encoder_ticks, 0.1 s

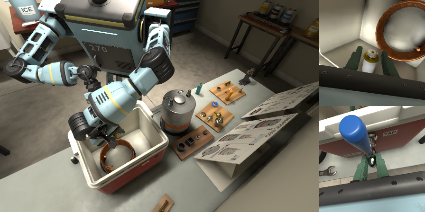R joints 85 18 -92 124 27 -74 63, 390 77 919, 49 48 -73, 71 -71 0, 20. L joints 119 15 -123 70 118 -93 -86, 495 179 926, -42 26 -87, 64 -60 -48, 45. Torso joints 457. Base. Camera 807 392 1542, -64 -8 -76, -19 98 6
3018,2254,1004,3454,2353,1207,2769,20,3406,2222,643,2850,3392,991,1075,45,457,0,0,2048

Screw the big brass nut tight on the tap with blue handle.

3016,2253,1002,3449,2354,1208,2768,0,3405,2221,643,2847,3391,991,1073,45,457,0,0,2048
